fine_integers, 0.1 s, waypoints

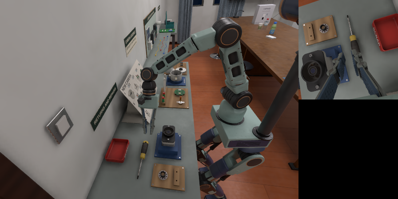R 500 137 133, 7 44 -90, 99 -14 0, 20. Base. Camera 438 656 731, 7 -79 -61, -100 -3 -7
49963,13681,13292,-21177,-18328,-4997,1989,0,0,0

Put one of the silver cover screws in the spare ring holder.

47200,12599,16230,-21651,-18861,-4030,1989,-69,-22,1
